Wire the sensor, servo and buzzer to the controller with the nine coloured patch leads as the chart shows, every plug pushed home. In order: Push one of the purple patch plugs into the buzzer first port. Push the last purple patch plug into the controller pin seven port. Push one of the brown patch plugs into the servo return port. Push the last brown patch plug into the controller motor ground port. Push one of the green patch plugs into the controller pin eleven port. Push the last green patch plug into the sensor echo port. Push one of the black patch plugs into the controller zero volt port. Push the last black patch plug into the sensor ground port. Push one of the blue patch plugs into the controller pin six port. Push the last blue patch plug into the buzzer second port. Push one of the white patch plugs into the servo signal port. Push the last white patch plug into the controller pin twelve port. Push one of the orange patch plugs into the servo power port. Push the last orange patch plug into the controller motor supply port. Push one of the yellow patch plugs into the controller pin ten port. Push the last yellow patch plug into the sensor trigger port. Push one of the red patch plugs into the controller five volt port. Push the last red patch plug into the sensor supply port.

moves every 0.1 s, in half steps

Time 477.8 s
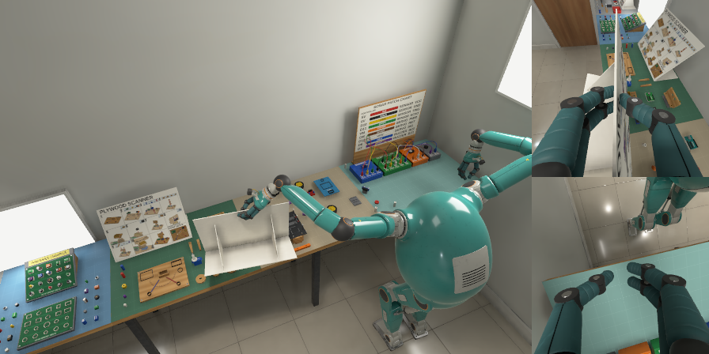C540 R751825602492597476402488484018t500482646i512517646m488517647e792756552 L453769508421560492490500599000t500505645i512489646m488494645e553759469

L524498530500512500500
L529498535500514500500
L533498540500518500500
L539498546500520500500
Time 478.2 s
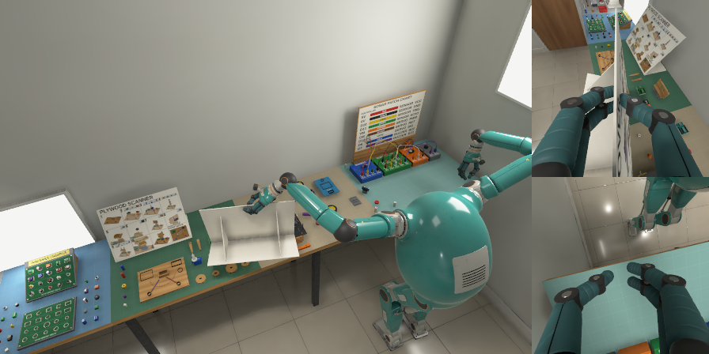C540 R751825602492597476402488484018t500482646i512517646m488517647e792756552 L459769517420560501501500600000t500505645i512489646m488494645e555759467

L544498552500522500500
L551498556500526500500e508506485
L556498562501530499500e505510485
L562498565501532499500e505508485
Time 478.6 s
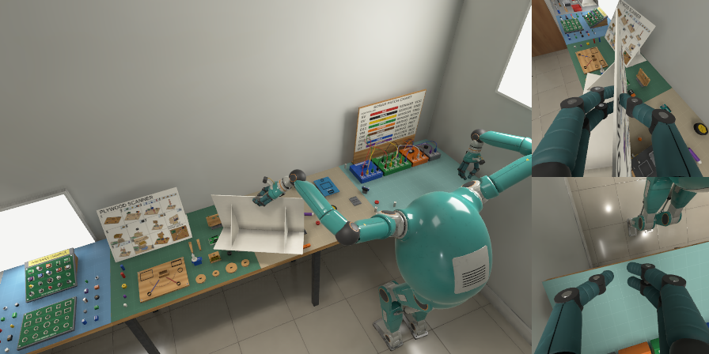C540 R751825601492597476402488484018t500482646i512517646m488517647e792756552 L470769530422560517521500598000t500505645i512489645m488493645e557760464

L567498568500534500500e498516486
L572498567500538500500e491526490
L573498566500538500500e490524492
L575498565500538500500
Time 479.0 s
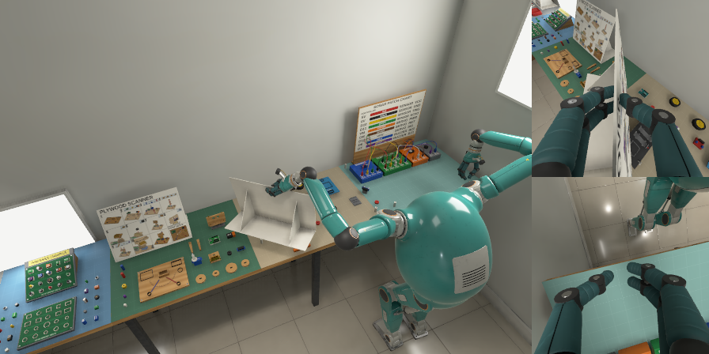C540 R751826601492597476402488484018t500482646i512517646m488517647e792756552 L484769543428560535544500590000t500505645i512489645m488493645e556764461

L576498563500540500500
L578498562501540499500
L579498561501542499500
L579498558500542500500e487516506
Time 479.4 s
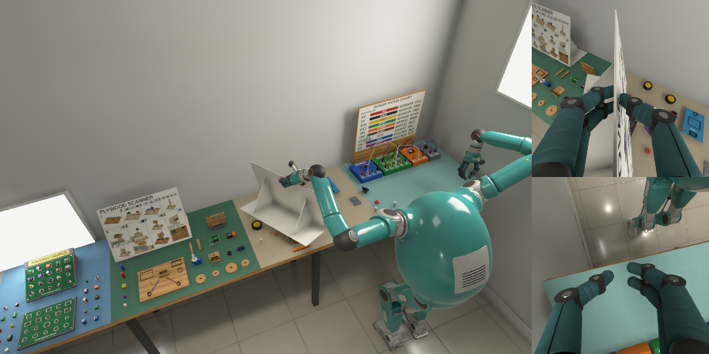C540 R751826602492597476402488484018t500482646i512517646m488517647e793756552 L504769559444560557571500570000t500505645i512489646m488494645e555766461

L582498555500542500500e482518510
L582498552500544500500
L581498551500544500500
L580500549499544499500
